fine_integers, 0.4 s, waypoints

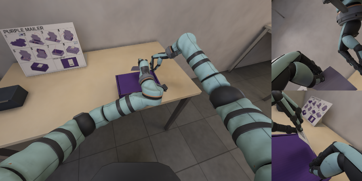R 630 -100 936, -32 28 -91, 66 75 0, 0, tips 12 33 104, 18 40 105, 4 41 105. L 590 -30 991, 80 19 -57, -56 -13 -82, 0, tips 13 -34 104, 18 -42 105, 4 -45 104. Base. Head 0 42. Camera 161 -1 1329, 62 0 -78, 0 -100 0
62954,-9976,93581,-9643,-25473,-2210,0,1170,3294,10406,1806,3996,10472,372,4095,10477,58976,-3029,99097,-17877,14237,-7353,0,1309,-3401,10403,1829,-4187,10522,403,-4471,10391,0,0,0,-17,7336

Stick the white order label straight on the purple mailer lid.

62947,-9975,93589,-9645,-25475,-2210,0,1287,3676,10260,1817,4088,10469,373,4103,10508,58716,-3382,95932,-18950,12948,-7892,0,1313,-4154,10061,1717,-3488,10227,408,-4220,10259,2,11,-2,-46,7323
